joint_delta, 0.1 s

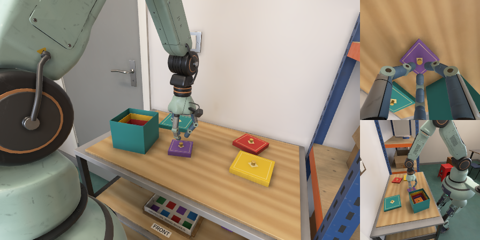R joints 15 25 117 3 31 -130, 399 -112 78, -1 0 -100, -39 92 0, 22, tips 0 -19 146, 17 9 146, -16 9 147. Torso joints 285. Base. Camera -174 -293 417, 86 28 -43, 32 -95 3

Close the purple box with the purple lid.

R504511499511491476501t500500500i501499500m500500500
